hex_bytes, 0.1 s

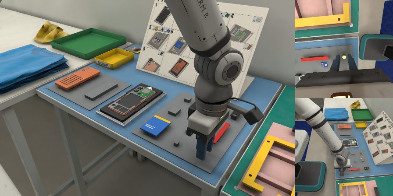R 127 423 422, -1 100 0, -61 0 -79, 24. Base. Camera 450, -1 54 84, 100 2 0

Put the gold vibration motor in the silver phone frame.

8007FE805800800800EF4800800800
